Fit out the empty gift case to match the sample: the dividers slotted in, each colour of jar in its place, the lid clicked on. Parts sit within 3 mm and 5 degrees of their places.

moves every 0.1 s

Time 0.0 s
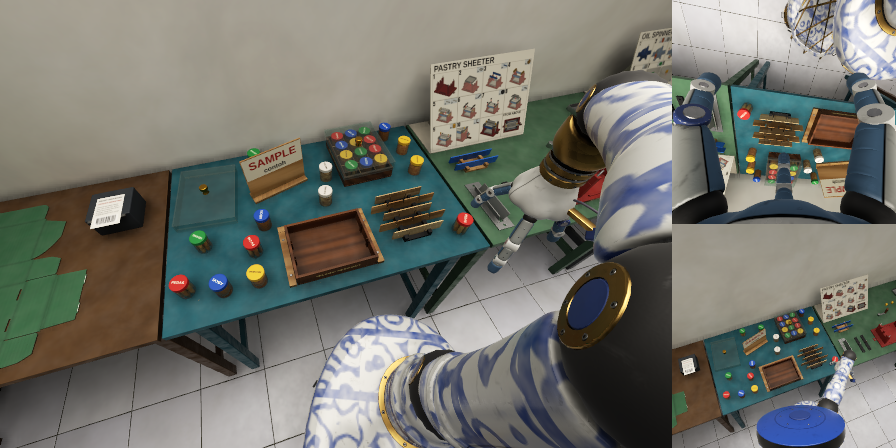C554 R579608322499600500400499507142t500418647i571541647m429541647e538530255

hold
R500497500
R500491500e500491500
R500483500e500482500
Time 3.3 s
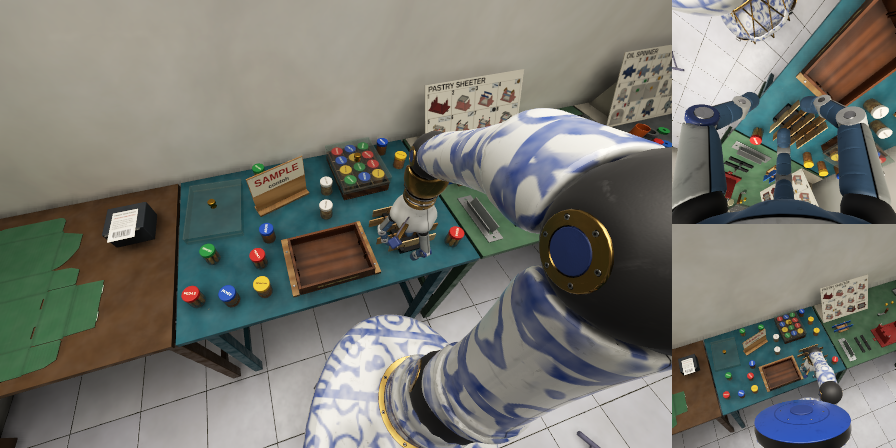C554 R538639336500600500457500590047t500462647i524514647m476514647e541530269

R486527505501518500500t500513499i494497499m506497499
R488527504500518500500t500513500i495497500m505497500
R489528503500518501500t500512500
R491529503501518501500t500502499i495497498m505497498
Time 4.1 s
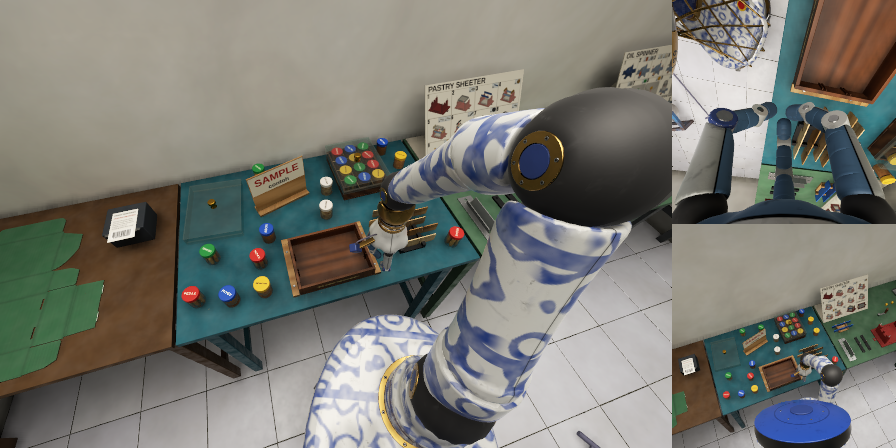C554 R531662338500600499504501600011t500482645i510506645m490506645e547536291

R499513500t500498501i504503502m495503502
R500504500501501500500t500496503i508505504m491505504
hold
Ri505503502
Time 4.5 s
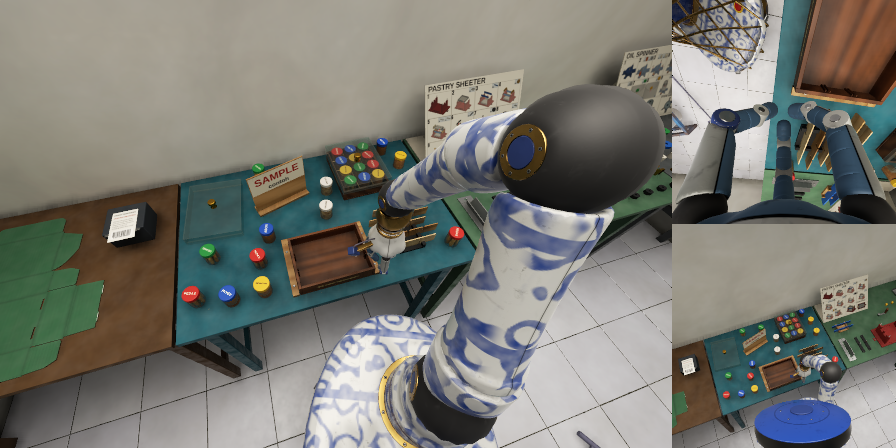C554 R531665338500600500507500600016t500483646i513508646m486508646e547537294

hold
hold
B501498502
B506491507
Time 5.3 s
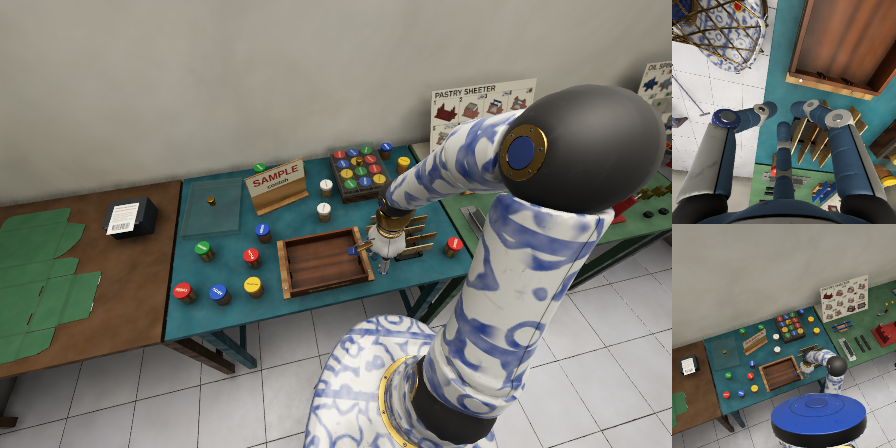C554 R531665338501600500507500600019t500482647i515509646m484509647e545537292

B534452538
B536449542
B538447544
B538447544
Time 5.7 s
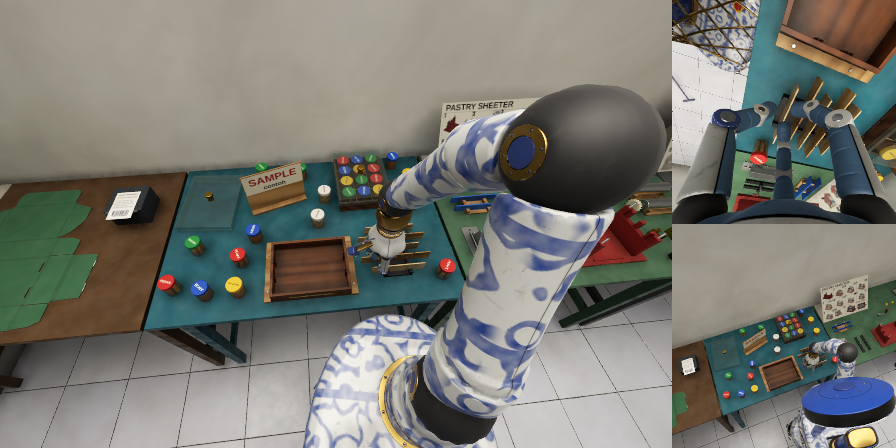C554 R531665338500600500507500600019t500482647i515509646m484509647e544537292

B538448542
B535451540
B531456536
B527462531
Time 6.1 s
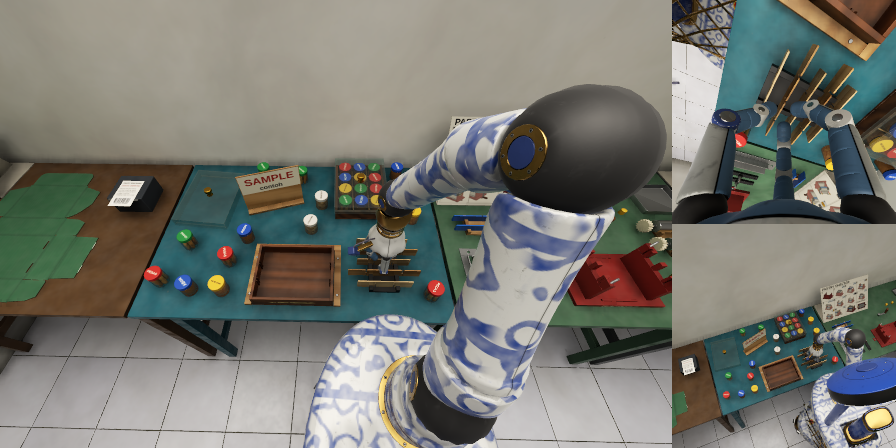C554 R530665338500600500507500600019t500482647i515509646m484509647e545537292

B522469525
B515478518
B508488510
hold
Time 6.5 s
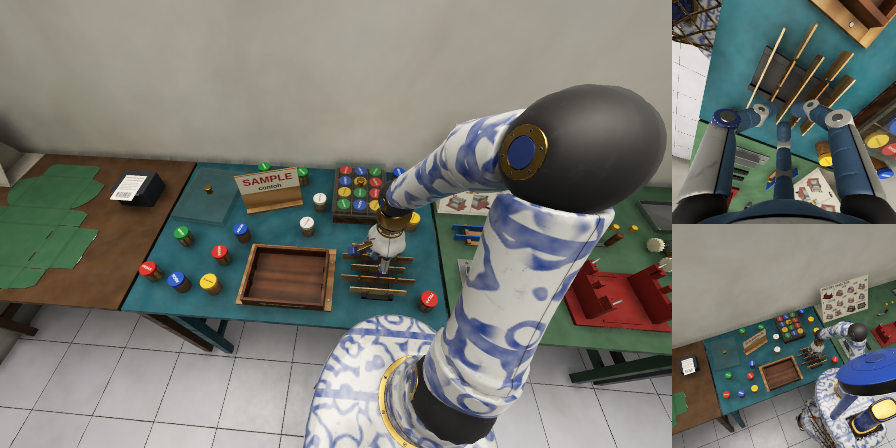C554 R530665338500600500507500600019t500482647i515509646m484509647e546537294

hold
hold
hold
R501512501
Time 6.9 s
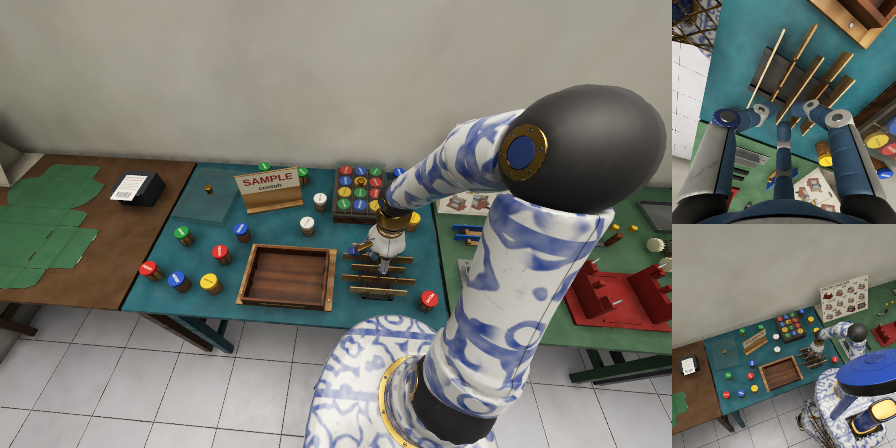C554 R531665338500600500507500600019t500482647i515509646m484509647e547537294

R501524501
R501528501
R501526501
R501521500
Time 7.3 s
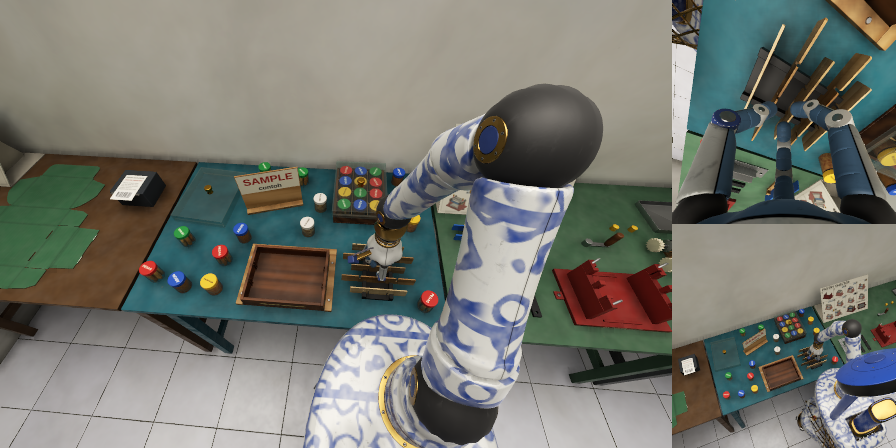C554 R531677339500600500507500600019t500482647i515509647m484509647e546542304

R500515500
R500507500
R500502500
hold
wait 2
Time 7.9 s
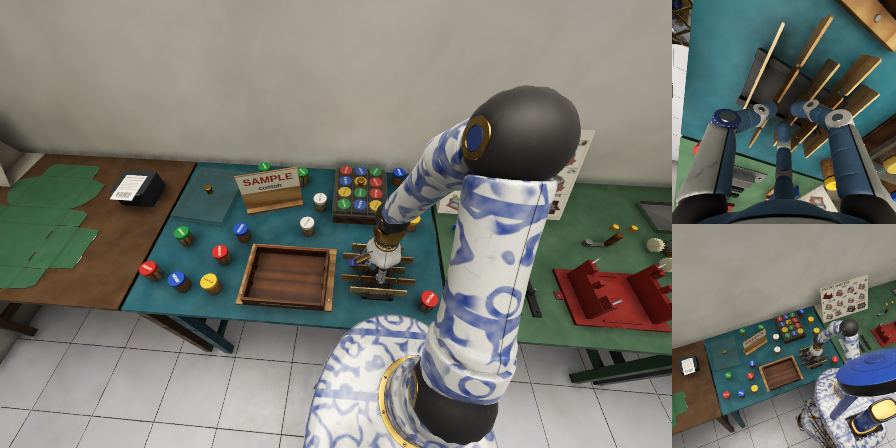C554 R531680339500600500507500600019t500482647i515509647m484509647e545544307

R502508497
R503517495499500501500
R502519496
R501516498
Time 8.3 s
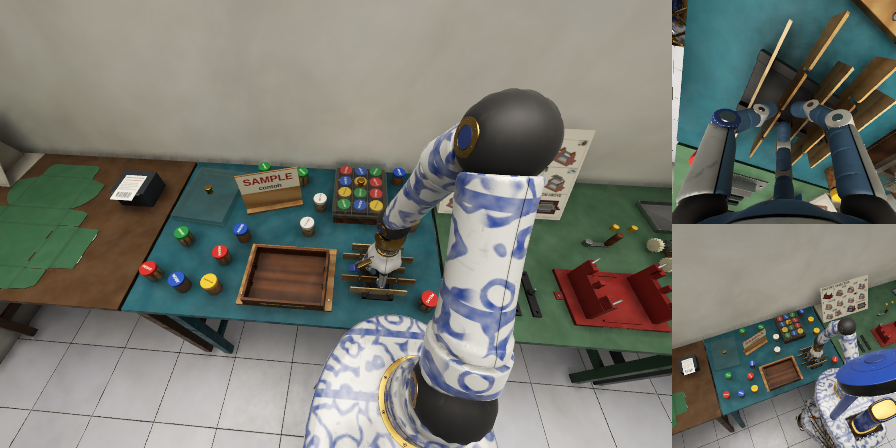C554 R532686337499600499507501600019t500482647i515509647m484509647e545548312

R500509499
R500503500
hold
hold
Rt500503500i498499500m502499500
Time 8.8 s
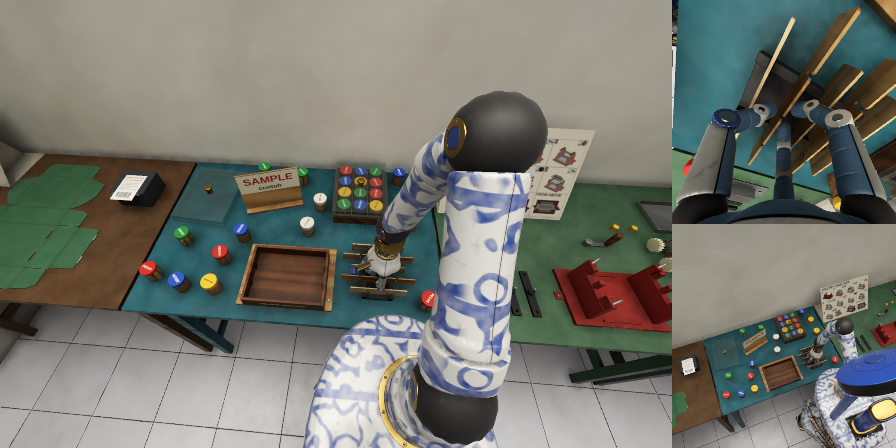C554 R532688337500600499507501600019t500482647i515509647m484509647e544549314

Rt500505500i496498500m504498500
Rt500505500
Rt500505500i496497500m504498500
Rt500505500i496497500m504498500
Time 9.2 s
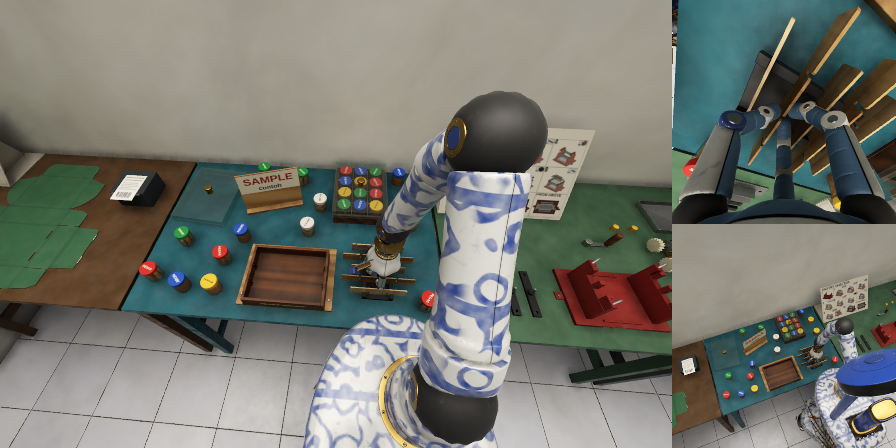C554 R532688337500600499507501600009t500488647i511506647m488507647e544549314

Rt500505500i496497500m504498500
Rt500500499i499500500m505497500
Rt500499499m505497499
Rm505496499
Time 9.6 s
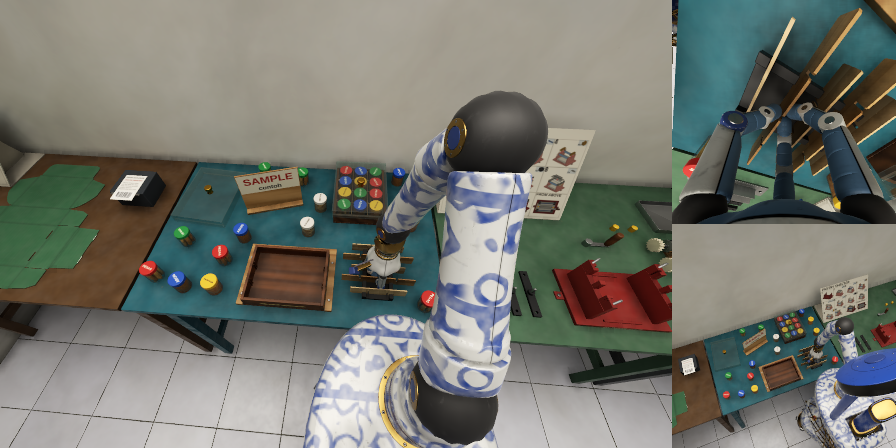C554 R532688337500600499507501600005t500488647i510506647m493505647e544549314

Rt500506498i493496497m505496497
Rt500516492i482489488m515491489
Rt500524486i473484479m523485480
R500498500t500524484i473484476m526484476
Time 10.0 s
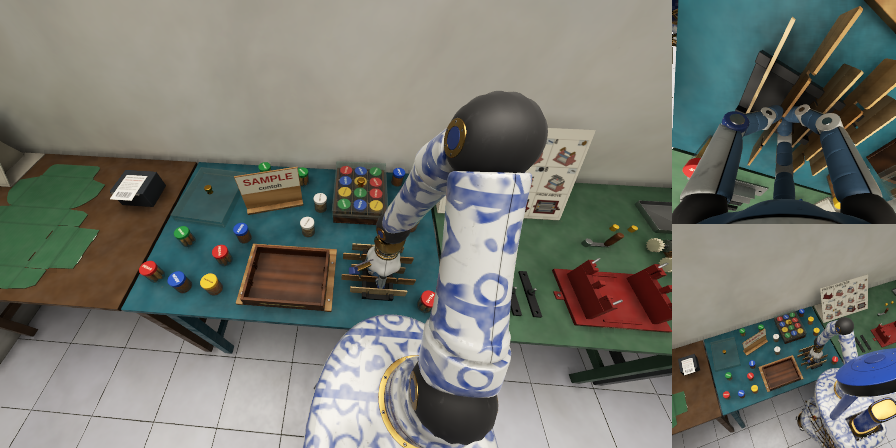C554 R532688337500600499507501600000t500491646i506504645m495504646e544549314

R500490500i474484478m525484478
R499481500t500522486m526484477
R491473499
R480470499
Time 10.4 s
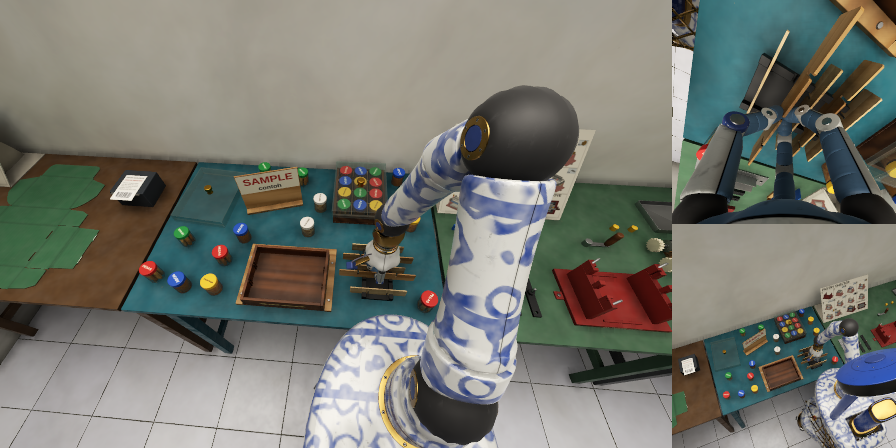C554 R529679337500600500507500600000t500491646i505504645m495504646e545544307

R466476499
R454485498
R449491498
R448495498
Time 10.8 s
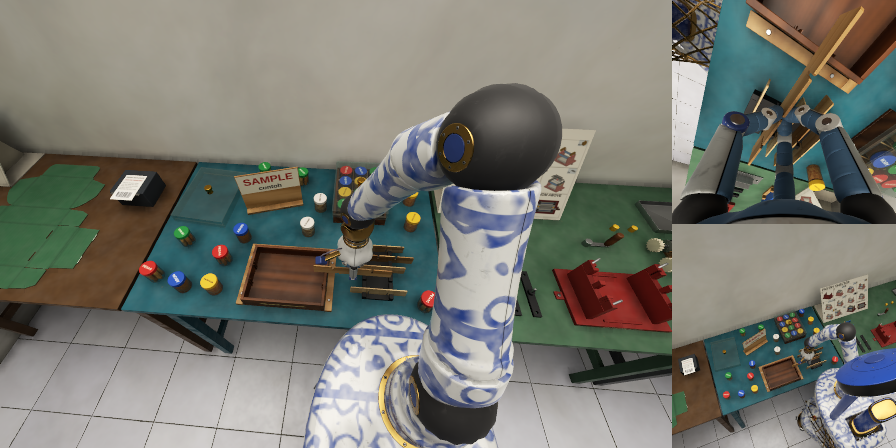C554 R510673336500600499507501600000t500491646i505504645m495504646e537541303

R448497498
R447499497e477508507
R448501497
R449502498
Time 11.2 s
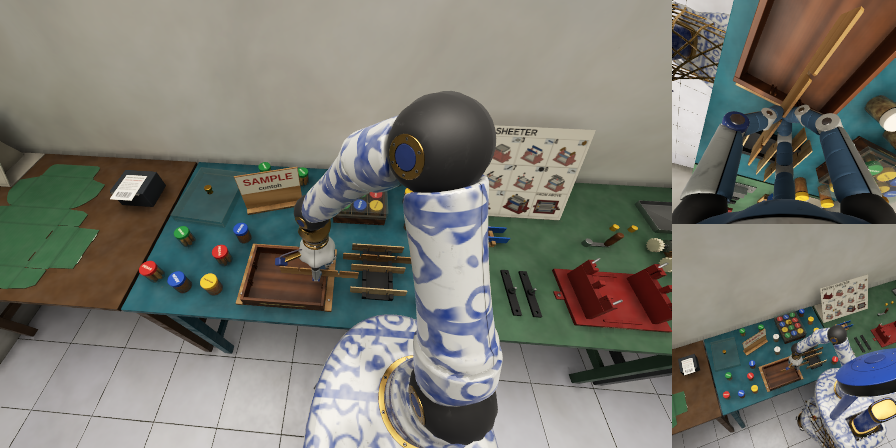C554 R487673335500600499507501600000t500491646i505504645m495504646e526544305

R452502498
R456504498
R463505498
R471505499
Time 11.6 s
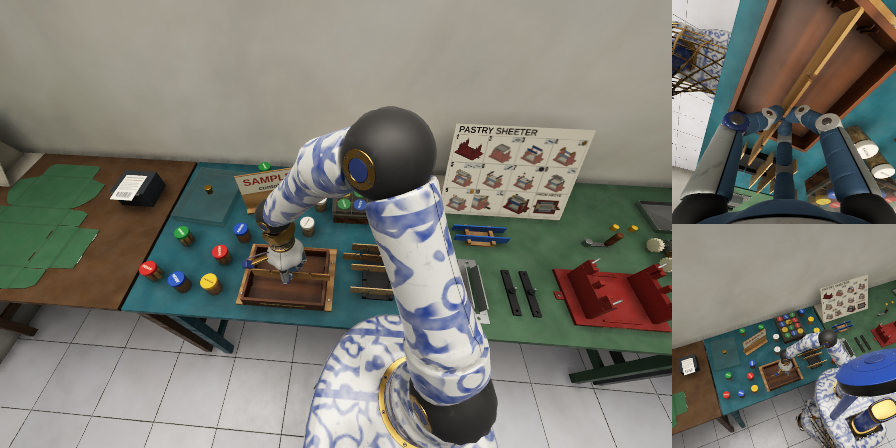C554 R469675334500600499507501600000t500491646i505504645m495504646e515550307

R480506499
R487506499
R493504500
hold
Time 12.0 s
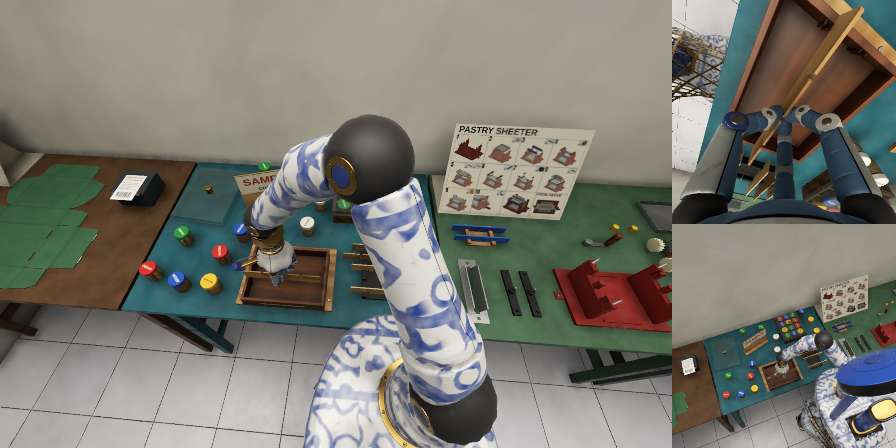C554 R464677334500600499507501600000t500491646i505504645m495504646e510553309

hold
hold
hold
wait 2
R503501499499500497500
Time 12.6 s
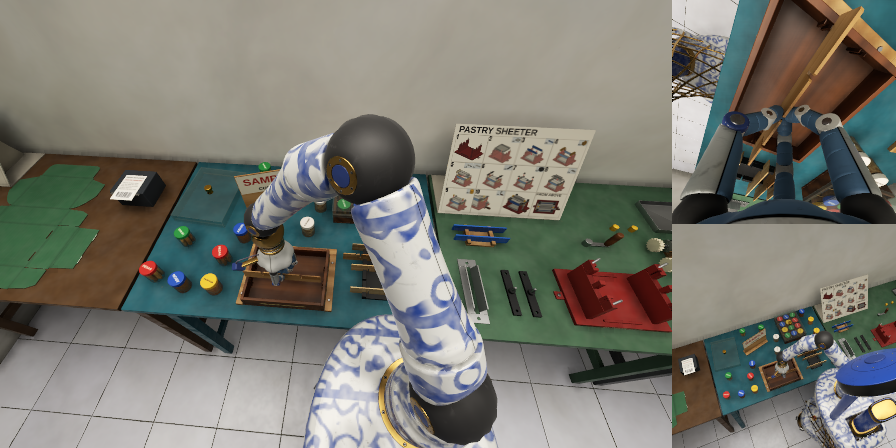C554 R464677334500600499507501600000t500491646i505504645m495504646e510553309

R505503498499500494500
R503506499
R501508499
R499506500
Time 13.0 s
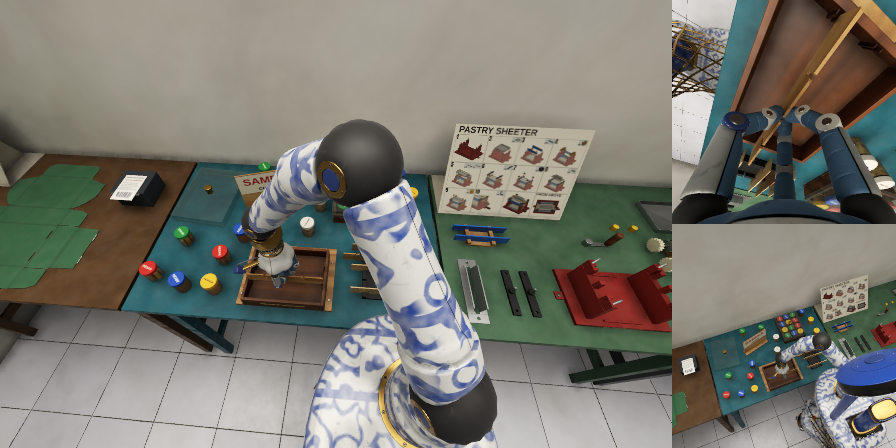C554 R465679333505600498507501600000t500491646i505504645m495504646e508555309

R496503500
R497502500
R499502500500500501500
R501503500500500502500
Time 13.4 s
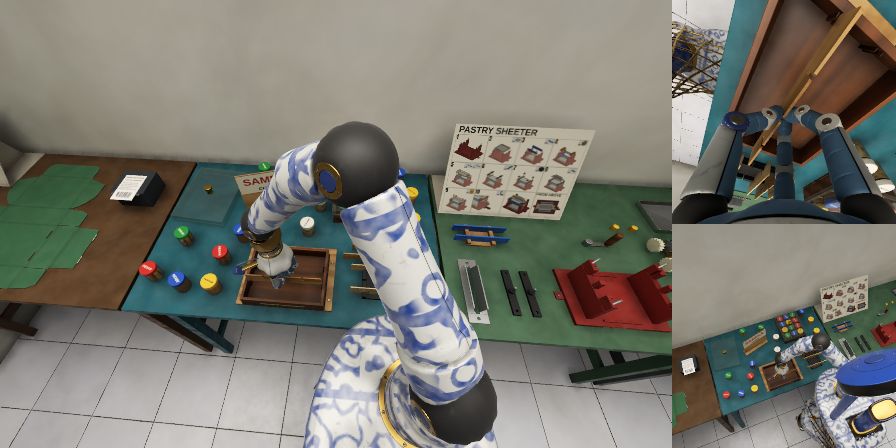C554 R464681333504600498507501600000t500491646i505504645m495504646e507555310

R502504500500500503500
R502506499
R502508499500500502500
R502512500
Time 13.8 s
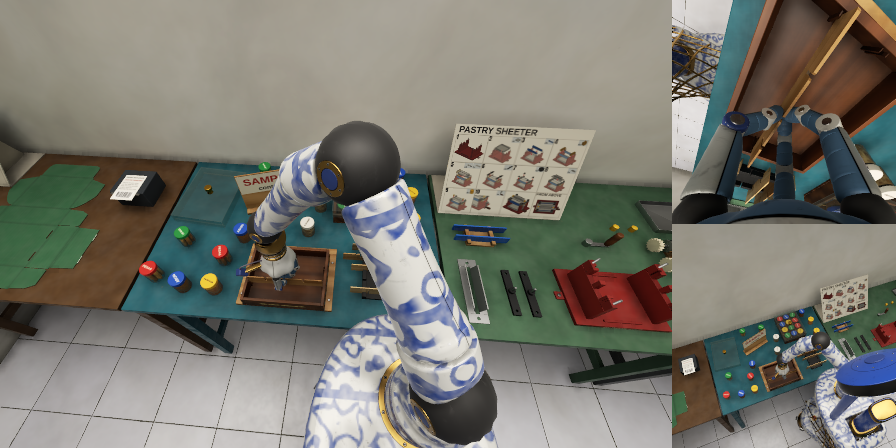C554 R465684333501600498507502600000t500491646i505504645m495504646e507556311

R501515500
R500514500
R500511500
R500506500
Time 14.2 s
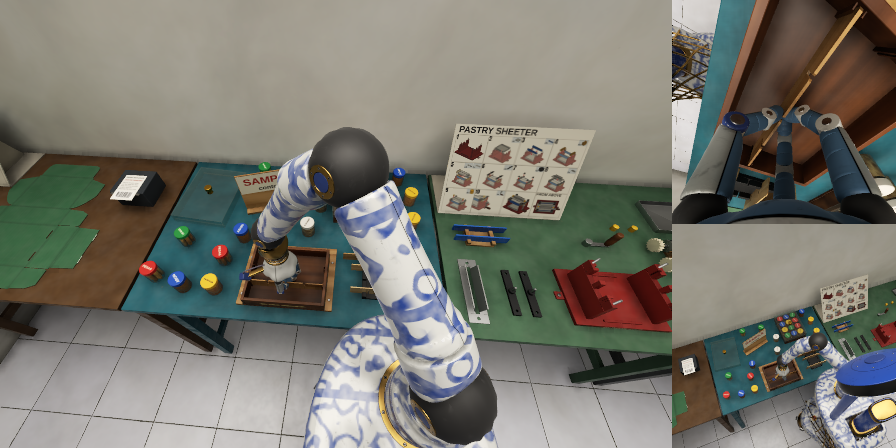C554 R465689333501600498507502600000t500491646i505504645m495504646e505560313

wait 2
Rt500512494i486491491m514491490
Rt500499500i499500500m501500500
R500500501i501500500m499500500
Rt500499500i501500500m499500500
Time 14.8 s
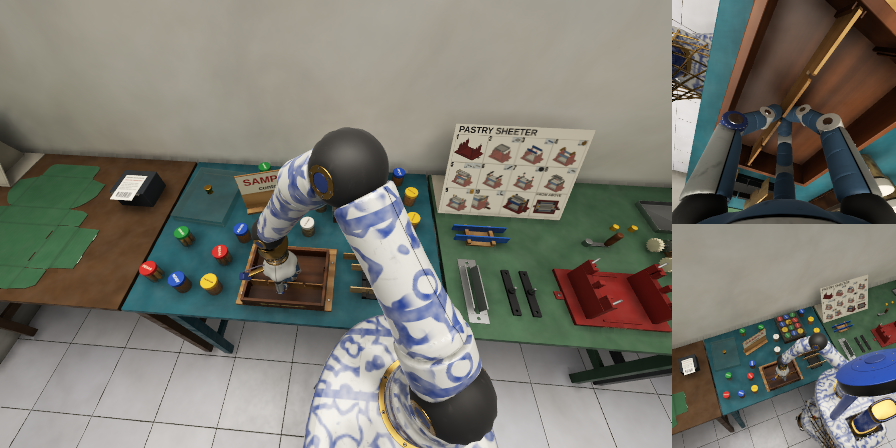C554 R465689333501600498507502600003t500489646i507505646m493505646e505560313

R500501500t500499499i501500499m499501499
Rt500498499i502501499m498501499
Rt500493500i506503500m493504500
Rt500492501i507503501m493503501
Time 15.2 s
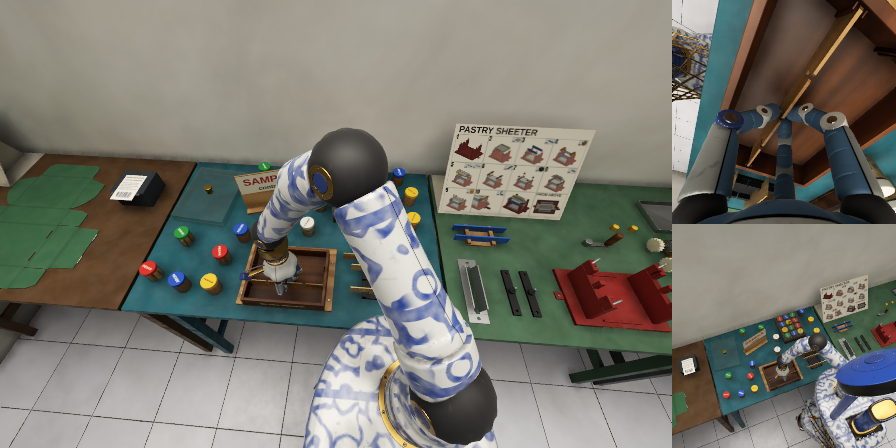C554 R465690333501600498507502600010t500485646i510507645m490507646e505560313

Rt500495501m494503501
Rt500499500i504501501
R500499500t500501500m498500500
R500497501m499500500
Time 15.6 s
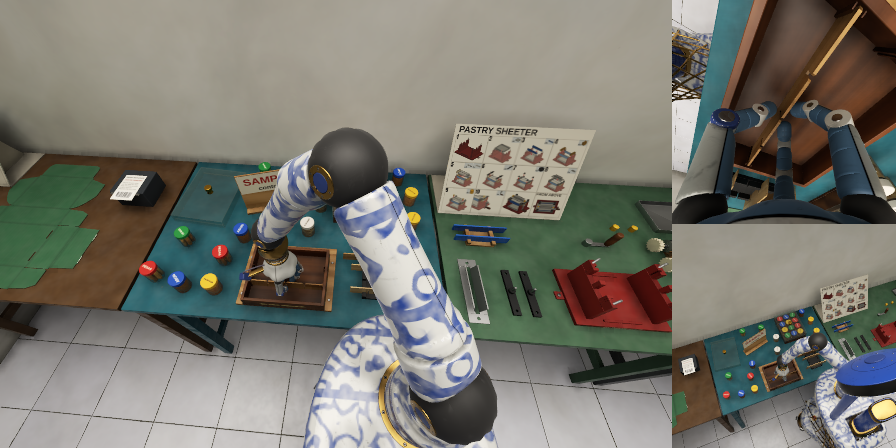C554 R465689333501600498507502600019t500482646i515509646m485509647e505560313

R501491501
R502484501
R510480503
R525481508
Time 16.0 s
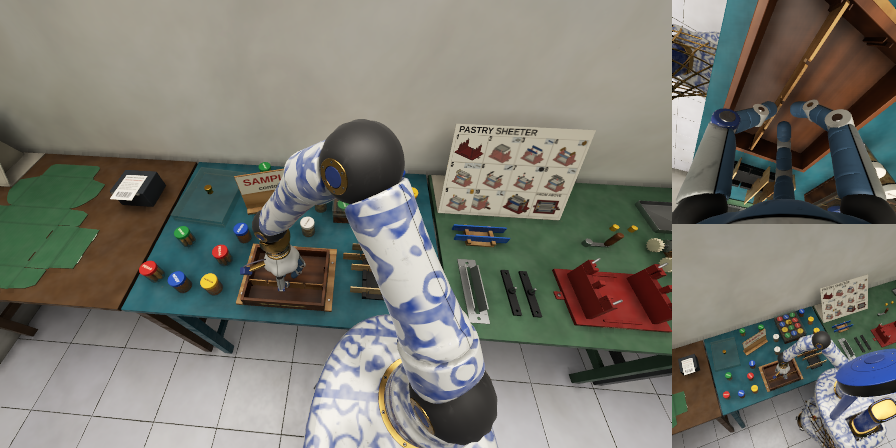C554 R468683335501600499507501600019t500482647i515509646m485509647e509556311

R538485512e531486501
R545489514
R548492515
R549495515
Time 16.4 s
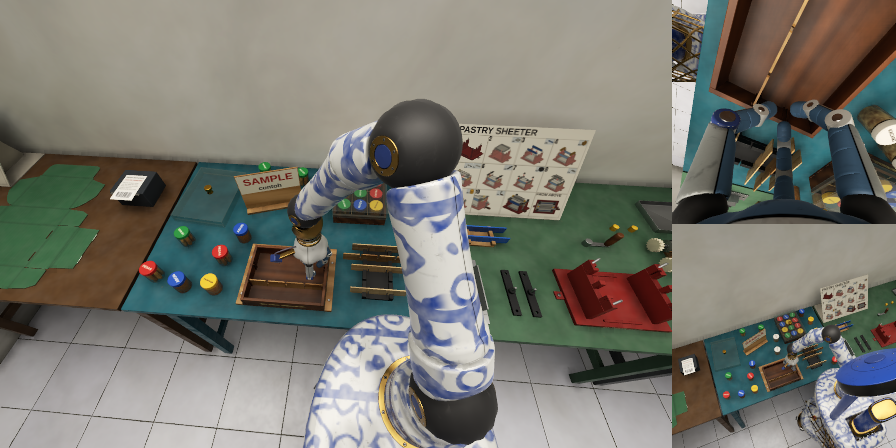C554 R488678341500600499507501600019t500482647i515509646m485509647e522550312

R550496515
R550497515
R550499515501501500500
R549500515
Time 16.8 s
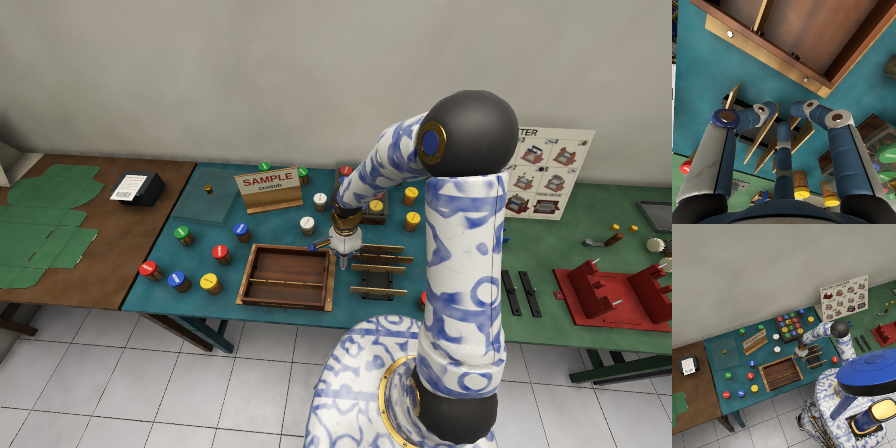C554 R509677348500600499508501600019t500482647i515509646m485509647e535548312

R547501514
R544502513
R539503512
R532504510
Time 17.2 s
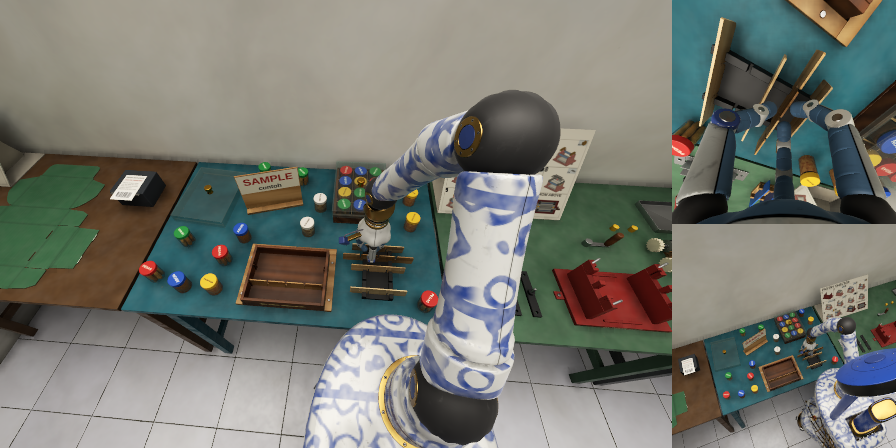C554 R527678353500600499508501600019t500482647i515509646m485509647e546548313

R524505507
R516506505
R510505503
hold
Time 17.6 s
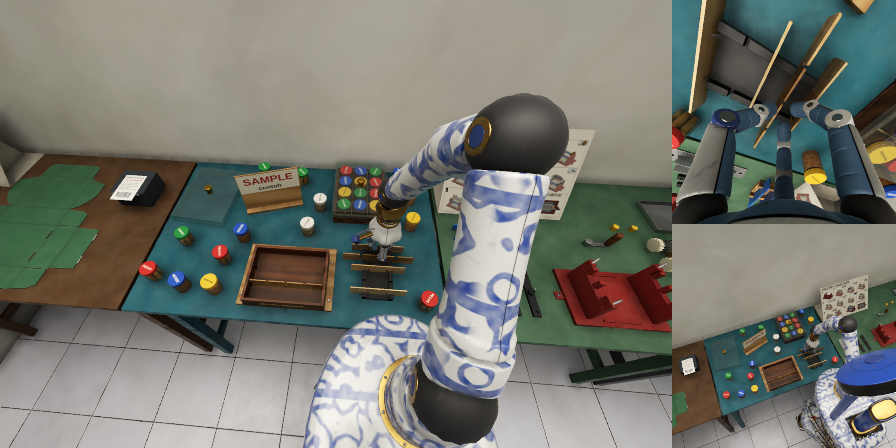C554 R533681355500600499508501600019t500482647i515509646m485509647e550550314

hold
hold
hold
hold
R499508500
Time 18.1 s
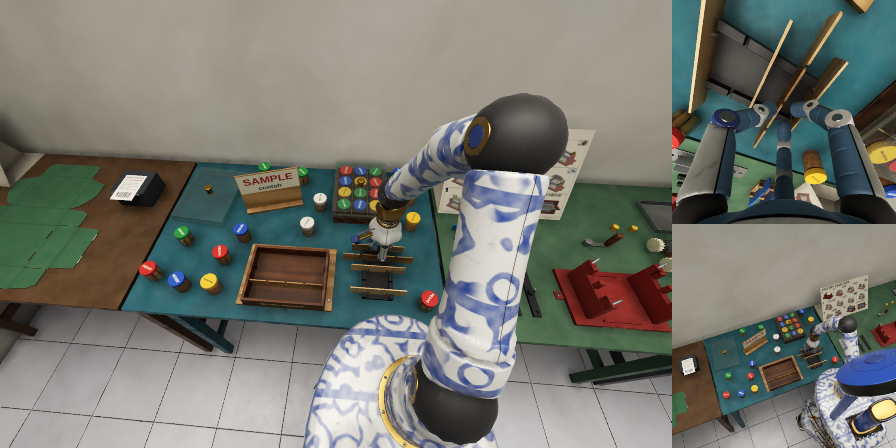C554 R533681355500600499508501600019t500482647i515509646m485509647e550550314

R498517500
R498518500500499500500
R499515500
R500508500
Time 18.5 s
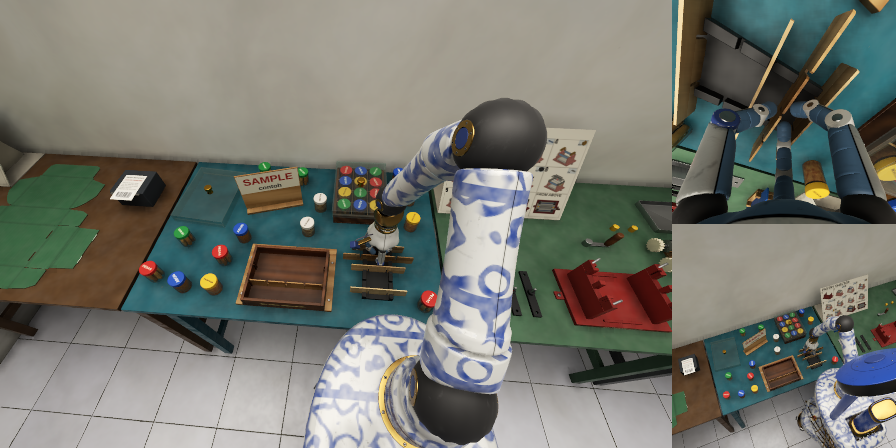C554 R533688355500600499507501600019t500482647i515509646m485509647e548554319

hold
hold
hold
R500500500t500505500i496498500m504497500
hold
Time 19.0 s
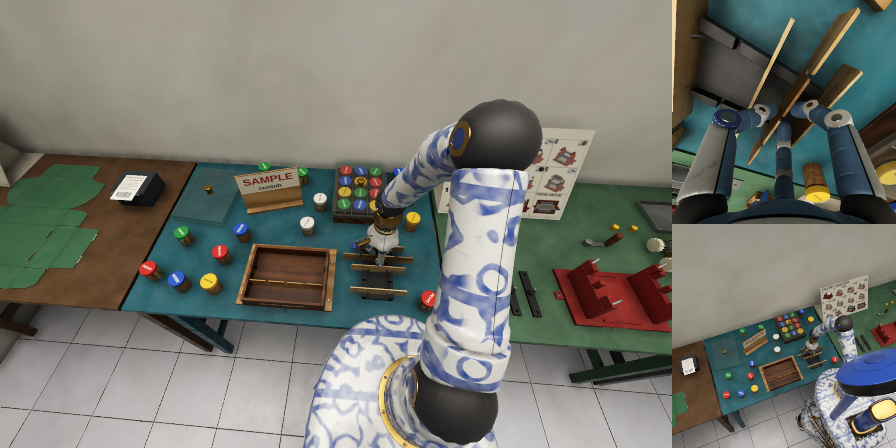C554 R533688355500600499507501600015t500484647i514508647m486508647e548555320

Rt500505500i496498500m504497500
Rt500505500i496498500m505498500
Rt500505500i496498500m505498500
Rt500505500i496497500m505498500
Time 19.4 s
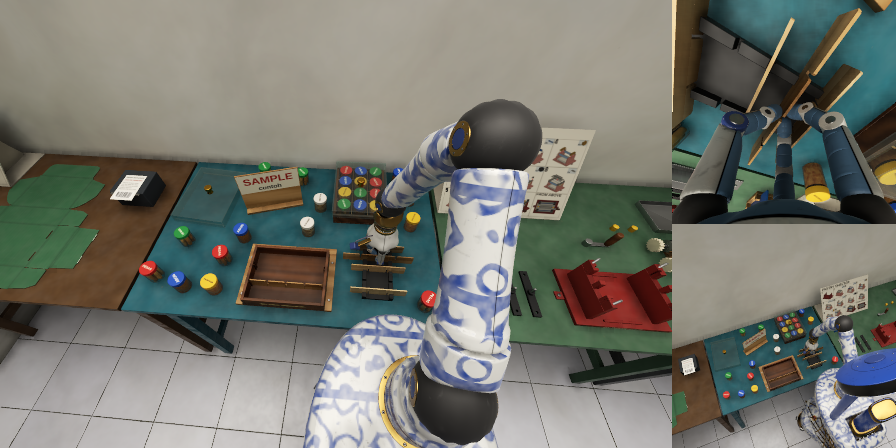C554 R533688355500600499507501600006t500489647i510506647m491506647e548555320

Rt500499500i496497500m500499500
Ri495496499
Rt500503499i498498499m502497499
Rt500513494i488492492m514492492
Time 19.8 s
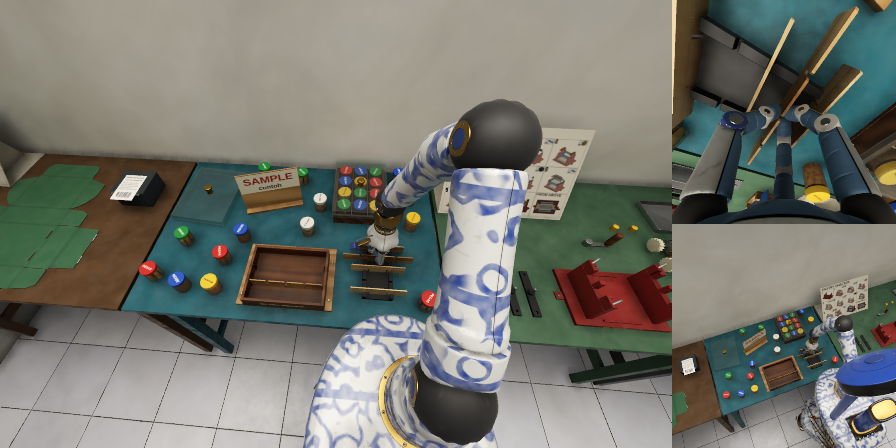C554 R533688355500600499507501600003t500489647i507505647m492505647e548555320

Rt500522488i479487482m524486482
Rt500526483i472483475m529483475
R500494500t500525484
R500485500e506492491
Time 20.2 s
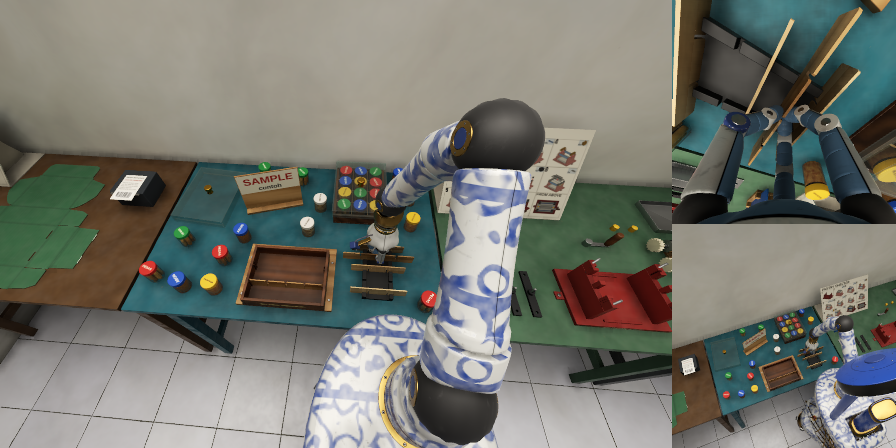C554 R533687355500600499507501600000t500491646i505504646m495504646e548554319

R495477499i474484477
R486471498
R473473497
R460482495
